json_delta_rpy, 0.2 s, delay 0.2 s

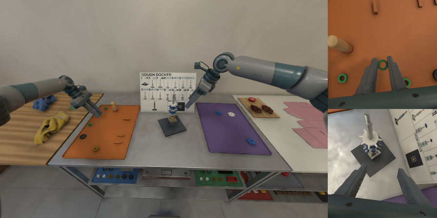R 665 -131 207, 16 39 -91, 92 -39 0, 74. L 701 469 63, 1 -42 -91, -100 -1 0, 24. Base. Head 1 40. Camera 141 4 587, 77 2 -64, 2 -100 0

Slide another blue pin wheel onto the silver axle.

{"right": {"position": {"x": 22.2, "y": -47.2, "z": -19.1}, "rotation": {"roll": 0.1, "pitch": 0.0, "yaw": 0.8}}, "left": {"position": {"x": -3.0, "y": -46.9, "z": 33.1}, "grip": 0.17}}
